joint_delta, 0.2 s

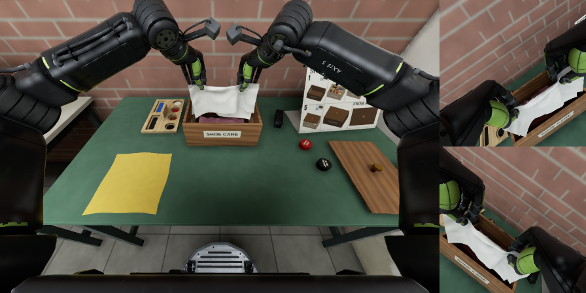R joints 100 32 -77 93 -111 76 -123, 578 -74 282, 9 16 -98, 99 13 11, 0, tips 15 43 122, 22 55 125, 4 55 124, -13 51 121, -27 53 109. L joints 101 30 -77 92 68 -77 59, 579 61 291, 10 -17 -98, -99 11 -12, 0, tips 16 -40 123, 21 -55 125, 4 -53 125, -12 -49 121, -27 -51 109. Torso joints 360. Base. Head 0 49. Camera 102 0 525, 66 0 -75, 0 -100 0

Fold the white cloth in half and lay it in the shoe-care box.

R487480493448489472473500t501510496i499491497m499498499r500500500l500501500 L496484482448498535473500t501487495i499509497m500503499r500500500l500500500 B500500500
